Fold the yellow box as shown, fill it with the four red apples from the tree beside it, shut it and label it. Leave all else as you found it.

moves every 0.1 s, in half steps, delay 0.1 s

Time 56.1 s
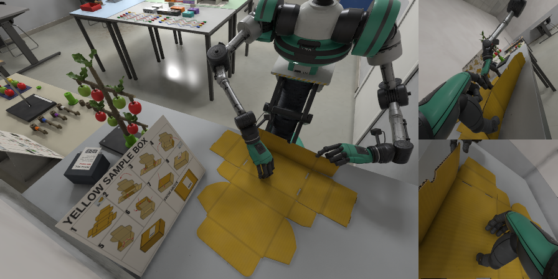C549 R543674362500600499557499418053t516512624i521580626m504580625r488581621l472583609e504607458 L602663359438578507578562490044t514493621i515412622m506457575r490459566l479461560e688642422

Rt506504501
hold
hold
Rt505504500 L500504500
hold
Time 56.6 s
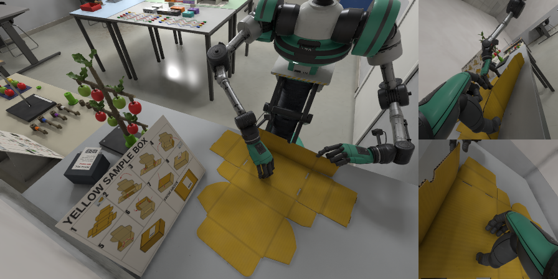C549 R543674362500600499557500418052t516513625i521580625m504580625r488581621l472583609e504606458 L602663359439579508578562490045t515495621i515412622m506457575r490459566l479461560e689641422

hold
Rt504505500
Lt499500500
hold
R501526506502496500500 L500502510500496500500
R504526511502490500500 L504502527500490500500
R508526513500488500500t503505499i500499500 L507502535500486500500
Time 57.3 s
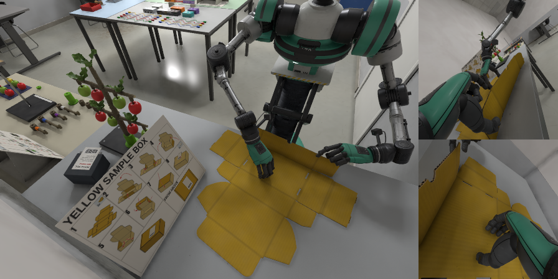C549 R543674362500600499558500419052t517513625i521581625m504581625r488581621l472583609e504607458 L602664360439579507578562490045t514494621i515412622m506457575r490459566l479461560e689642423

R510526516502486498500t502504499 L504502537500486500500
R511526518502484498500 L504502537502486500500
R513526518502484500500 L504502537502486500500
Ri502498500 L502500525500492500500
Rt504501501 L501500508
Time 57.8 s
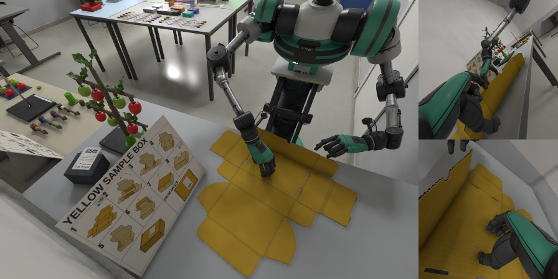C549 R544674364500600498568499426050t514515624i519581625m504581625r488581621l472583609e504608459 L604664370438579499579562501045t514494621i515412622m506457575r490459566l479461560e695642438

R507526509504498499500 L500502500500500500500
Rt505500501i502498500
Rt506500501
hold
R506526511t507500501i501500500 L500500500 B500501498
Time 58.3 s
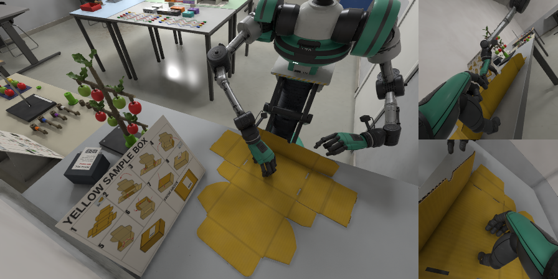C549 R545674364500600499569499428050t513515624i521579625m504580625r488581621l472583609e504608458 L604664372438579498579562502045t514494621i515412622m506457575r490459566l479461560e696642440

R509526509502496498500 L504502503500498500500 B501503495
R513526510t508499501 L507502505500496500500 B502505491
R515526508502494498500t508498501i500500501 L511502508502494500500 B502507487
R517526507502494498500t509498501 L513500510502492500500 B503509484
R521526509502492498500t510497501m500500501 L514500514500492500500 B504510482
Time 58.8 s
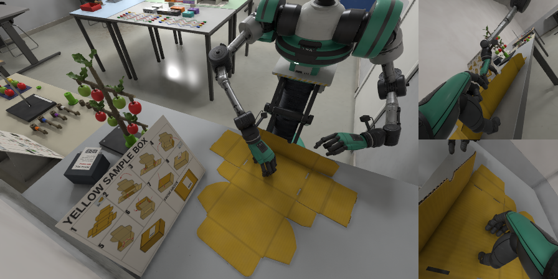C549 R545674364500600499569499428050t513515624i522579625m504581625r488581621l472583609e507608459 L604664372438579498579562503045t514494621i515412622m506457575r490459566l479461560e698641439

R521526507504492499500 L514502514500492500500 B504511480
R521526507504492499500i500502500 L514502514500492500500 B504511479
R521526509502492500500t509498500m500500499 L516502517500492500500 B504511479
R521526509502492500500i500503500 L514500514500492500500 B504511480
R519526509502492498500t507497500m500499500e507506493 L512500514500494500500 B504510481
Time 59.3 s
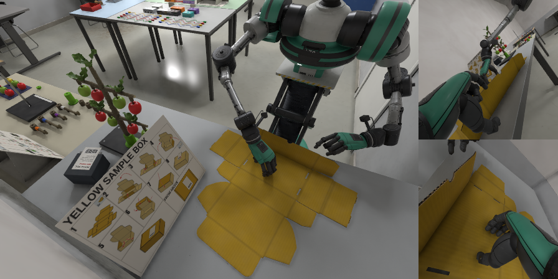C549 R545674364499600499569499428050t516514624i521579625m504581625r488581621l472583609e510609460 L604664372438579498579562502045t514494621i515412622m506457575r490459566l479461560e701640437

R517526507502494498500 L510500512500496500500 B504509484
R513526506502496500500 L507502509500496500500 B503507487
R509526507i500503501 L505502505 B501505491
R505526509502498498500i500504501m500501500 L502500502502498500500 B501503495
Rt505498501
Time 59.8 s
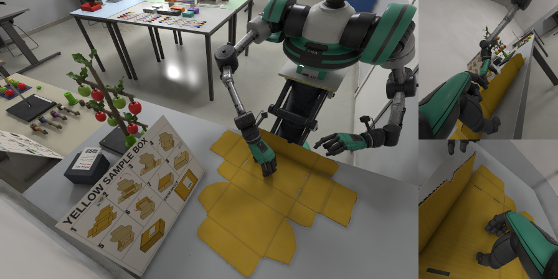C549 R545674364500600498569499428051t517513624i521579625m504580625r488581621l472583609e513608460 L604664372438579498579562501045t514494621i515412622m506457575r490459566l479461560e703639435

R501526506504500501500m500501500
Rt504498501i501505500
R501526508
Rt503498500
Rt502497500i500505500
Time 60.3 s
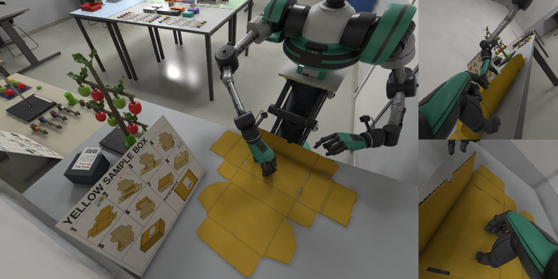C549 R545674364500600499569500428051t517514625i521579625m504581625r488581621l472583609e513608460 L604664371438579499578562502045t514494621i515412622m506457575r490459566l479461560e703639435

hold
Rt501497500
Ri500506500
hold
R498504498500508500500t501497501i501506501 L496500485500504500500
R498508498500522500500t500497501 L494502461500514500500
R498512498500532500500t499499500 L493500442500520498500
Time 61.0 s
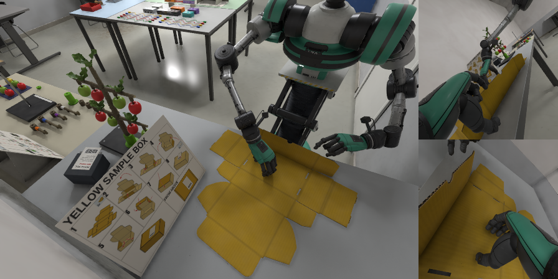C549 R545674364500600499566500425056t517511625i521583626m504581625r488581621l472583609e513608460 L604664370438578500578562500045t514494621i515412622m506457575r490459566l479461560e703639433

R500516500502534500500t499502500 L494500438500520498500
R500520502502534500500t501515498i499493499m500496499 L487496439500520500500
R498524502502536500500t502528495i498487498m500493498 L475488439500518500500
R498526502502528500500t504533493i498483498m500492499e498498502 L462486445500522498500
R500526502500514500500t504526495m500496500 L456490459500528498500t498500500
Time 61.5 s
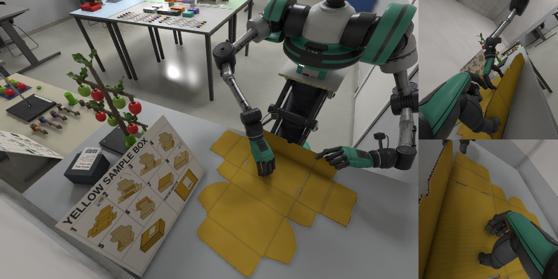C549 R546675364500600499538499408031t515529622i521576624m504575624r488581621l472583609e510606463 L598662353440579514577562483045t515495621i515412622m506457575r490459566l479461560e692640406

Rt501503500i499495500m500501501 L456492473500532500500
Rt498475505i500507501m500507501 L452492484498534500500t497499500
Ri500511502m500508502 L448492498498534500500t497499500
Rt499479503i500511502m500509502 L448494510500534500500t497498500
Rt499479502i500512501m500507501 L449496526500532500500
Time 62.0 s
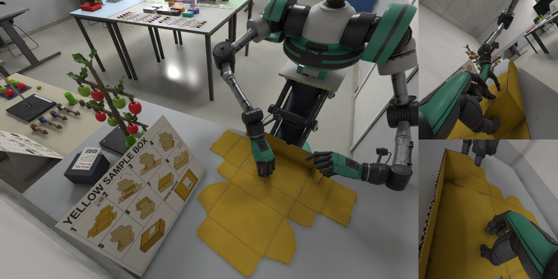C549 R546675363501600498537498407035t516526623i521575625m504578625r488581621l472583609e510606463 L585660352447579532568562460046t513495622i515412622m506457575r490459566l479461560e675638389

Rt499479502i500511501 L446498544500524500500t498498499
Rt499478501i500511500 L454502558500514500500
Rt499478501 L470506564
R495526507t498477501 L486506552
Rt498477501i499501500 L494502527t500498499
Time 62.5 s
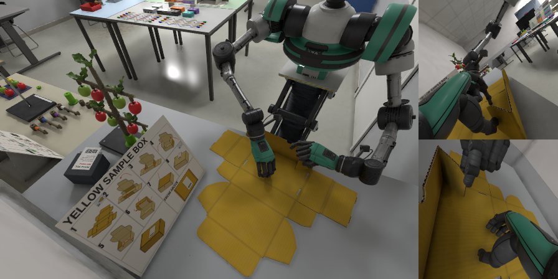C549 R546674363500600499537499407050t516519623i521587625m504582625r488581621l472583609e510605462 L577660366451579537562562452044t510494621i515412622m506457575r490459566l479461560e671641391

Rt498477500i500495500m500501501 Lt500498499
R494526509502500500500t498482499i500494500m500499500 Lt500498500
Ri500494500m500498500 L496502497t500498500
Rt499495500m500497501 Lt500497500
Rt500501500i500494500
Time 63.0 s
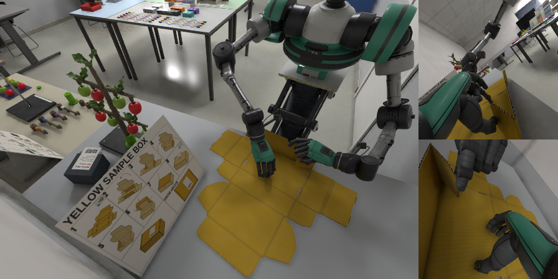C549 R546675363500600498537498407070t514499624i521585625m504584625r488581621l472583609e510606463 L576660367451579538562562452042t510491620i515412622m506457575r490459566l479461560e672641391

Rt500504501i500494500m500496501
Rt500507501i500494500m500495501
Rt501510501i500494500
Rt501512500m500494500
R495526507t501515500m500493500
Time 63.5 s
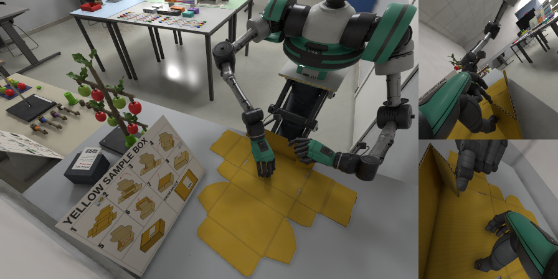C549 R546674363500600498537498407066t514501624i521578625m504585626r488581621l472583609e510606463 L576660367451579537562562452040t510489620i515412622m506457575r490459566l479461560e671641391

Rt501516500m500491500 Lt501500500
Rt501518500i500499500
Rt501518500m500492500 Lt501501500
Rt502519499 Lt500501500
Rt502519499 L499500492500500498500t503501499i499503496
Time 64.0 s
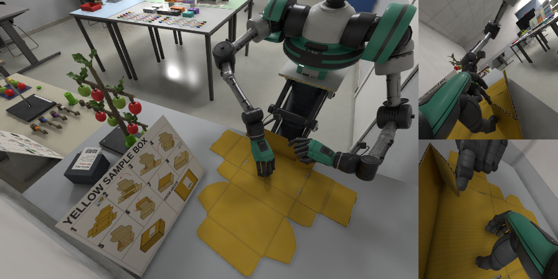C549 R546674363500600499537499407057t514507624i521579625m504579625r488581621l472583609e510605463 L576660367451579537562562452040t510490620i515412622m506457575r490459566l479461560e671641391

Rt502519499i500499500 L508496461497494493500t505497493i500508488
Rt502516499 L519494430495488491500t506491487i501511486e507476471
Ri500499500m500497500 L528496425492480487500t504491488i502510490
Rm500499500 L532500436491474482500t502491493i501510496
L527504444489474480500t501494498i501506500
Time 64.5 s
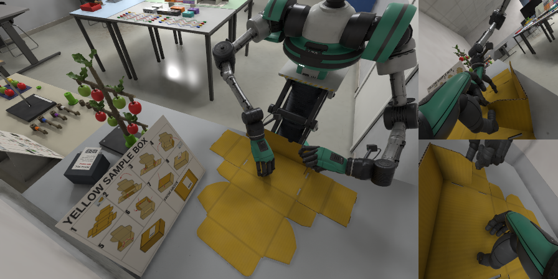C549 R546674364500600499537499407050t515514624i521580625m504577625r488581621l472583609e510605463 L581659354454584528572554456026t516482607i516425608m506457575r490459566l479461560e673637387

Rm499500500 L519508442489474480500t501497500i501505500
Rm499501500 L510510437491478480500i500503500
L503514430493480481500t500499500
Rt501510499m500502500 L493518416493486483500t500498500
Rt501509499 L483522406494490485500t499499499i500502499
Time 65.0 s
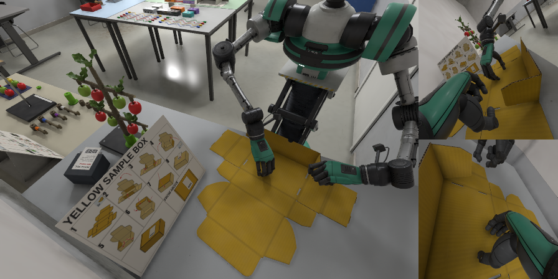C549 R546674364500600499537499407047t515517624i521581625m503578625r488581621l472583609e510605463 L585663334467594512589535470017t517477607i517432608m506457575r490459566l479461560e674632381

Rt501508499m500503500 L477524401496492487500t500495498i501506498m500500498r500500498l500500498
Rt501507500 L477528401496492487500t500499500i500501500m500499500r500501500l500500499
Rt501506500m500502500 L480536408496490487500t501496499i501503499m500500499r500500499l500500499
Rt501505500m501502500 L480548420494488487500t500500501i499497501m500500501r500500501l500500501
Rm501501500 L482558449493488483500
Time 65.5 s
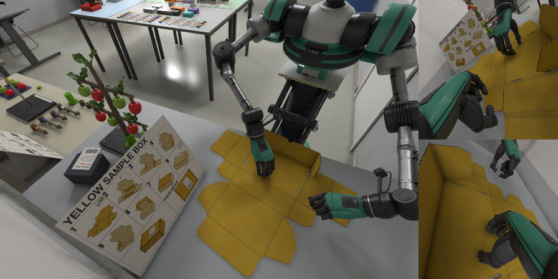C549 R546674364500600500537500407048t515517624i521580625m504580625r488581621l472583609e510605463 L580671310478597507594523477012t517473606i518435607m506457574r490460565l478461559e651620370

Rt501504500 L481562477493492479500t500501501i499497501
Rt501503500m500499500 L487556492495496483500
L490542498
Rt501502500 L496524499
Ri499499500
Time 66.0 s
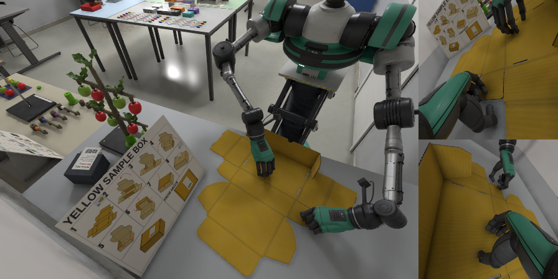C549 R546674364500600499537499407048t515517624i521580625m504580625r488581621l472583609e510605463 L578681308488599502597512480013t517473605i517432607m506457574r490460566l478461560e642616369

Rt501500501
Lt500502502
Rt501499501 L496518501
Rt502498501 L491516507t500502503
Rt502497501i500499500 L484512512502500500500i500500501
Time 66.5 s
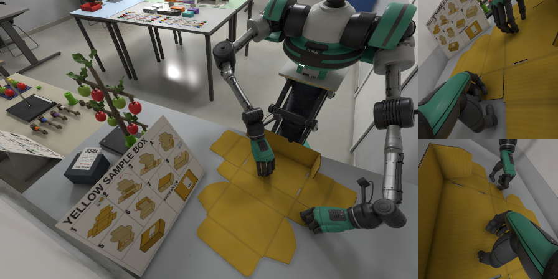C549 R546674364500600500537500407048t514517624i520580625m504580625r488581621l472583609e510605462 L577681308488599502597512480013t517473605i517433607m506457574r490460566l478461560e642617369

Rt502497501 L479512515i500500501
Rt502496500 L481510515
L488510512
Rt502496501i500501501 L491510509502500500500t502501502
Rt502496501 L493504507501500494500t504500502
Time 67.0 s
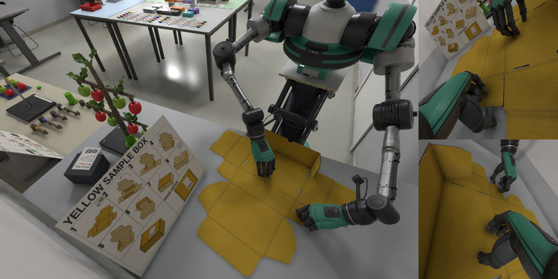C549 R546674363500600499537500407049t515515624i521578625m504580625r488581621l472583609e510605462 L575681310489599502597511480015t515475607i517432608m506457574r490460566l478461560e644619370

Rt502496501 L491494507498500486500t504500501
Ri501503500 L489484508498500475500t505499500
Rt502495501 L486474510497500469500t505497499
Ri500504500 L482470511495500467500t504496498
Ri500504500 L479470515493500467500t504495497
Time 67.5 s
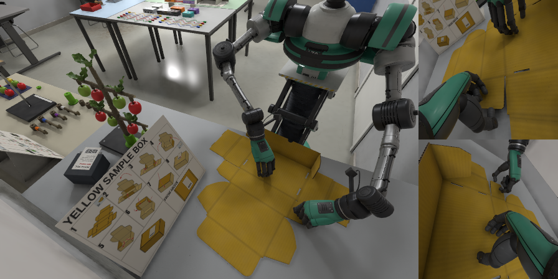C549 R546674363500600500537500407049t515515625i522578625m504580625r488581621l472583609e510605462 L574677311508600498598491480018t516478609i517432608m506457574r490460566l478461560e643617369

Rt501494500i500504500 L475472518493500465500t504493496
Ri500505500 L473478520495500465500
Rt501493500 L470484522495500467500t504492496
L477484515495500471500t499499500
L487490508497500481500t498502501
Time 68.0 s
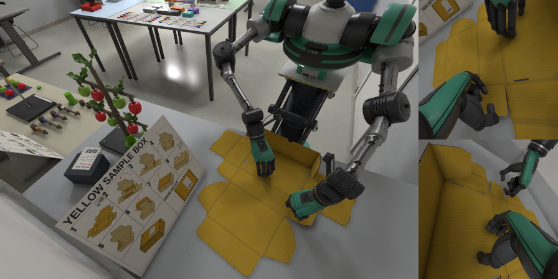C549 R546674363500600500537500407050t516515624i521580625m504580625r488581621l472583609e510605462 L570670315538592492590461481011t520471605i517432608m506457574r490460566l478461560e632610369

L496498499501500496500
Rt500492501i499503501 L512498490504500513500t498502501
Rm500501501 L524492479506500527500
Rt500491501 L530496474507500533500t499500500
L530504474507500533500
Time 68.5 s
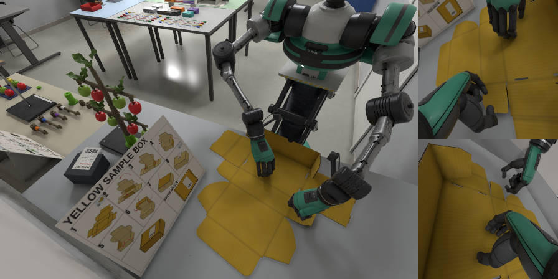C549 R546674363500600499537499407050t515514625i521579626m504580626r488581621l472583609e510605462 L573668312528596494594472480014t517474607i517432608m506457574r490460566l478461560e637612368

Ri500505500 L528516476507500533500
L526526478507500533500
Rt500491500m500500499 L521528481507500535500
L517524484507498535500
L512520490507498533500
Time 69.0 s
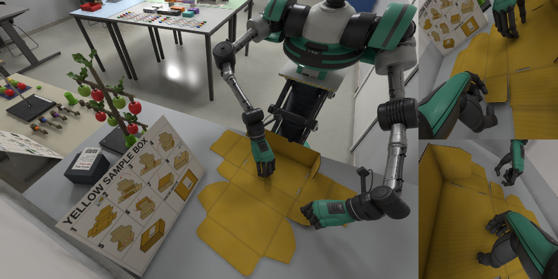C549 R546674363500600500537500407052t515514625i521582626m504580625r488581621l472583609e510605462 L578673308499600500598501480014t517474606i517432608m506457574r490460566l478461560e646616368

Ri500501500 L505520493507500532500
Rm500500501 L498532500505502529500
L489544506504500525500
Rt500491500i500500499 L477534515503500517500
L468510521502500511500
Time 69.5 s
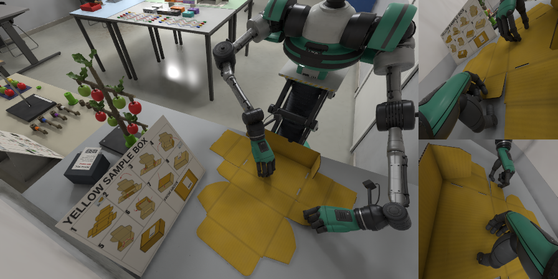C549 R546674363500600499537500407052t515514624i521582625m504580625r488581621l472583609e510605462 L576679308472596505594529481014t517474606i517432608m506457574r490460566l478461560e645619370

Ri501499500 L468498525503500509500e516526513
L468484525503500507500t501500500
Ri500498501 L466468525502500498500t502500500
Rt500498500m500504501 L461456528500500488500t504499500
Rt500501500i500504501 L454460533497500479500
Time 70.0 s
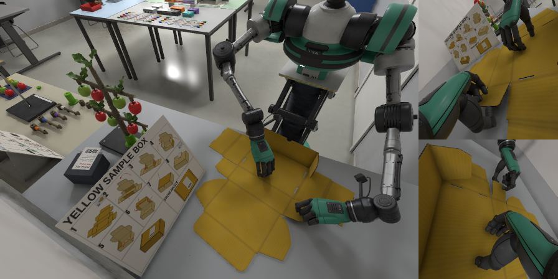C549 R545674363500600499536499407057t515506624i521577625m504578625r488581621l472583609e510605463 L568673315472596506594529481015t517475607i517432608m506457574r490460566l478461560e649624372

Rt500502500m499504501 L455464531496500477500
Rt500503500i501504500m499504500 L450478535t502499499
Rt500504500 L448490536500500498500t501498499
Rt500505500i501505500 L448504536504500513500
Rt500506500 L448518536506500525500
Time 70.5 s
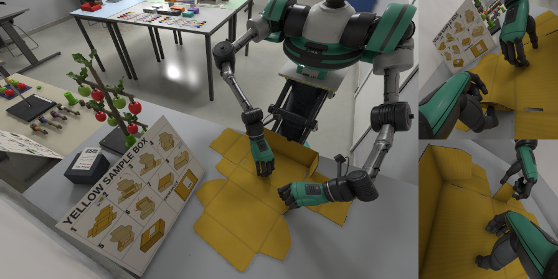C549 R545675364500600499536499407057t515507624i520579625m504581625r488581621l472583609e510605463 L558667323480598504596520480017t517476608i517432608m506455575r490460566l478461560e647624373

Rt500507500 L450538533507500532500t502495498m500501499
Rt500508500 L459550526507500530500t502496498m500502499
Rt500509500i501504501m501501501 L476530512505498519500t500498499
Rt500510500 L491514503503498509500
Rt500511500i501504501
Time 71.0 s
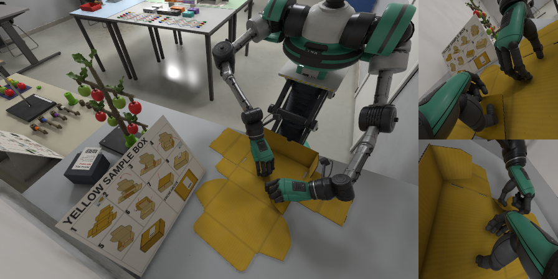C549 R545675364500600499536499407057t515508624i521580625m504582625r488581621l472583609e510605463 L547673331460591508589541482012t519472605i517432608m506457574r490460566l478461560e643631379

Rt500512500
Rt500512500m500500501 Lt499501501
Rt500513500
Rt499514500m500499501 L501504496t499502501
Rt499514500 L501506494t499502501
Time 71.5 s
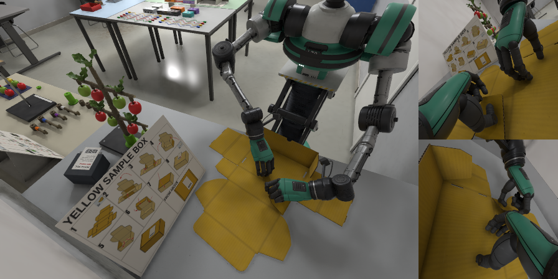C549 R545674364500600499536499407056t515510624i521580626m504582625r488581621l472583609e510605463 L548673331459591508589542482012t518472606i517432608m506457574r490460566l478461560e643632380

Rt500514500
Rt500514499 Lt500502501
Rt500515499m501499501
Rm501498500
L503490494499504494500
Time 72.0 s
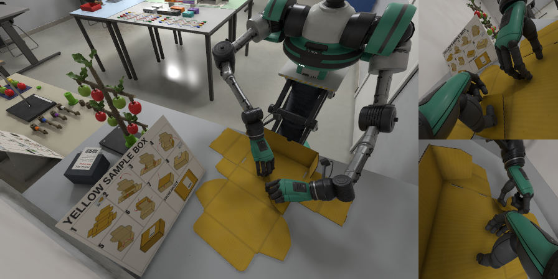C549 R545674364500600499536500407054t515512625i522581626m504581626r488581621l472583609e510605463 L548674331459591508589542482014t517474606i517432608m506457574r490460566l478461560e643632380

Rt500514498i500502500 L508466489495512481500
R502530502 L522448477494512473500
Ri500501500 L544442463495506471500m500499500
R500530502 L570450456496502475500
Rt501511499m500498500 L587464461497502483500t500499500
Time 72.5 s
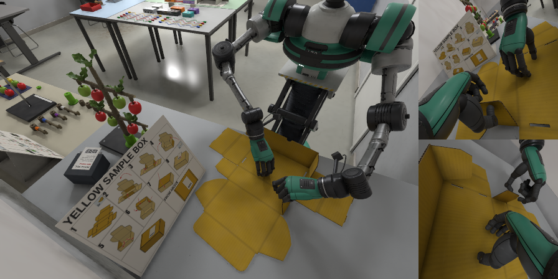C549 R545674364500600499536499407051t515515624i521582626m504581625r488581621l472583609e510605463 L556662325478597506594523474015t517474607i517432608m506457574r490460566l478461560e644624373

L598486469499506492500
Ri499500500 L601508478500514498500e560494493
Rt501510499 L602522484502520498500
L602524484502520498500
L602524484502520500500
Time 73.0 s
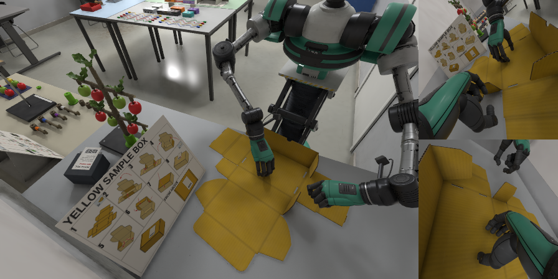C549 R545674364500600499537499407051t514514624i521581625m504580625r488581621l472583609e510605463 L583661319484599506592517464014t517474607i517432608m506456574r490460566l478461560e659621370

L602526484500520500500
Ri499500500 L597536489502516500500
Rt502510499 L587554498504510503500
Rt502509500i500499501 L566568506502504500500
Ri500499500 L535570510497502491500
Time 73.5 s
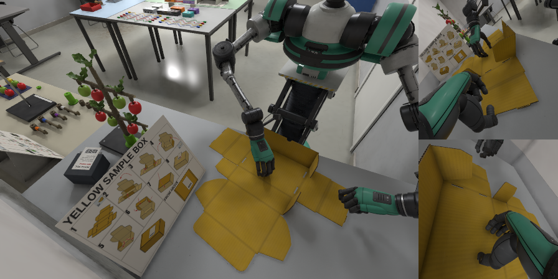C549 R545674364500600499537499407051t514514624i521581625m504580625r488581621l472583609e510605463 L609671317483598509586519452014t517474607i517432608m506456574r490460566l478461560e669621371

L513564508496500487500
L499552506495500491500
Rm499500500 L496534501
Rt502509500 L496524499t500501501
hold
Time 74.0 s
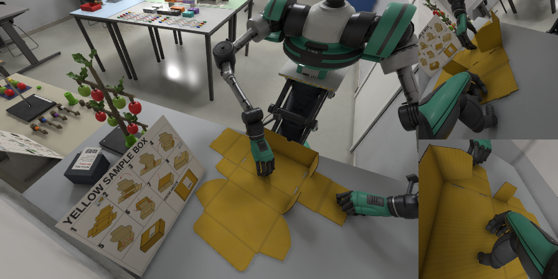C549 R545674364500600500537500407051t514515624i521582625m504580625r488581621l472583609e510605462 L612681319489599505587512452014t517473605i517433607m506456574r490460566l478461560e672624374

Rt503507500m500500501 Lt500501502
Ri500498501
L493520503t500501503
Rt503507500i500497500 L489518508t500502503
Rt503506500 L484516514t500502503
Rm500501500 L479514517i499498501
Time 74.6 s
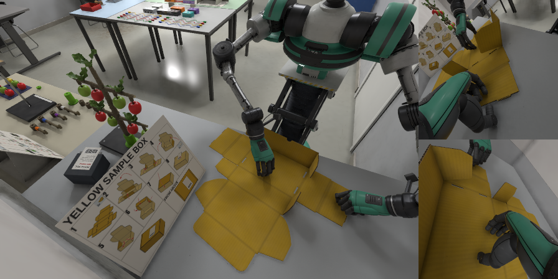C549 R545674364500600499537499407050t514514624i521581626m504579626r488581621l472583609e510605463 L611681320489599505587512452013t516473605i518434607m506456574r490460566l478461560e672625374

Rt504506500 L482512513t501502503
Rm500502500 L489512508504500501500i499498501
L489510506503500496500t502500502i499500500
Rm500503500 L489502506498500489500t503499502i500501500
L487490508493500481500
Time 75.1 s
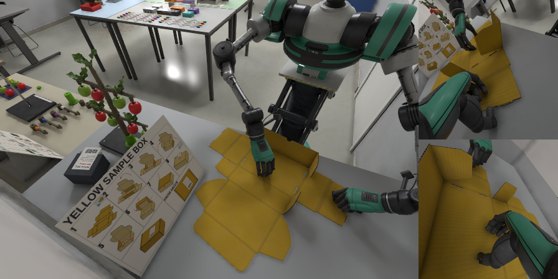C549 R545674363500600500537500407051t514514625i521580625m504580625r488581621l472583609e510605462 L609681322492600504587509452017t515477608i517432608m506456574r490460566l478461560e673625375

L487476508488500474500t504496500
Ri499499500 L484468510483500469500t504494498
L480466513483500467500t504492496
Rm500501501 L475468518483500467500t503491496
L471474520483498467500t503489495
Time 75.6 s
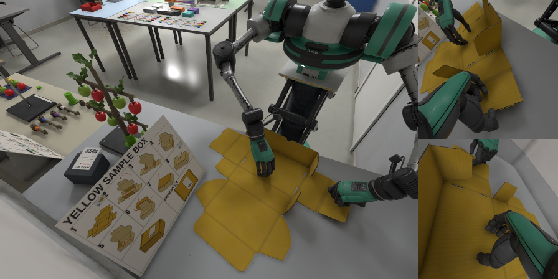C549 R545674363500600500537500407052t515513625i521580625m504581625r488581621l472583609e510605462 L608673323518598490585479452020t517480609i517432608m506456574r490460566l478461560e674622373

Ri499500501 L466478525485498469500t503488495
L459480530486500471500t503487494
Rt504507499 L454486533490500476500t504487494e467494489
Ri500501500 L452492537491500482500
L458500532494500489500
